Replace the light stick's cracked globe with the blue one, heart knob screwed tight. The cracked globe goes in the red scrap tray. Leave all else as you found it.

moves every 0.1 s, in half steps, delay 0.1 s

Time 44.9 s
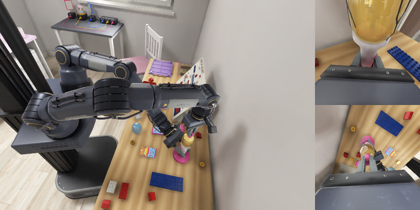C546 R554646346500600500409500459011e481572322 L559688341566541437431500428033e471612412

R494460498502496497500 L497498501498500499540
R483458486510480488500 L496498502498500499540
R471468472519466479500 L496498502500500500540
R462480463524458470500 L497498501500500500540
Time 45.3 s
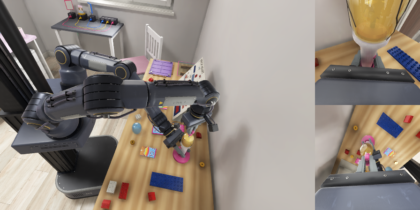C546 R552639343506600505414508450011e477567318 L559688341566541437431500428042e471612412

R459492464522454466500e421472406 L497496501500500500526
R457498463520452463500e419482412
R458498461517454459500 L496494502
R458496461516456458500 L490480508502500504500
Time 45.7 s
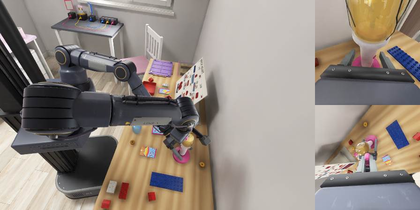C546 R543638335526593526441537428011e459559299 L559688341566541437431500428075e471612412

R457496460513456454500 L484460514507502507505
R460496462511460454500 L480436516511502512500
R463496464507466459500e430554417 L479428515515500517500
R473496475503476469500e449560429 L487432508515500514500
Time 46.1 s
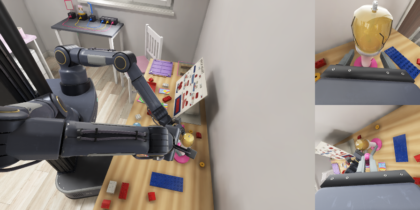C546 R535637327544578545482557420011e441560283 L556678344562550440430500428080e471601415

R484498485501486479500e466552449 L498440503512500510500
R488498492501492487500e476546463 L504446505509500508496
R492498495503496492500e485534476 L503452499508500510500
Re494518487 L503458492506502509500
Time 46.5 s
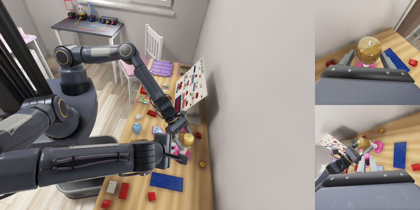C546 R532637323550570551499560420011e431572271 L556666345558560445431500428078e474598430

L500474493504502505500
hold
hold
hold
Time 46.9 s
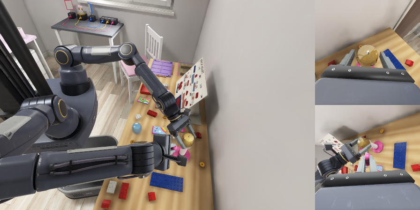C546 R531637323550569552499560420011e430574269 L557661343555564446430500428076e474599431

hold
L499496502500500500477
hold
hold
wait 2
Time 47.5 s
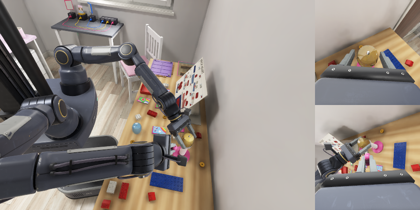C546 R532637323550569552499560420011e430574269 L557661343555564446430500428063e474599431

hold
L497492501
L497472501500500500494
L496448502
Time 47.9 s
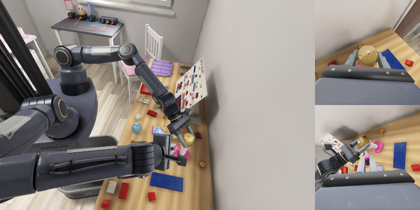C546 R532637323550569552499560420011e430574269 L557661343555564446430500428057e474599431

L495424504
L492410512500498500500
R497496501498500499500 L479420536500490500500
L464440563500484500500
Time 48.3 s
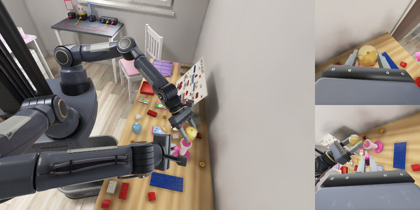C546 R532637323550569552499560420011e430574269 L556646344555564447431500428057e473591433

L454470585500480500500
L450490596500476500500
L449500598500476500500e435400501
L449502598502476501500e435414494
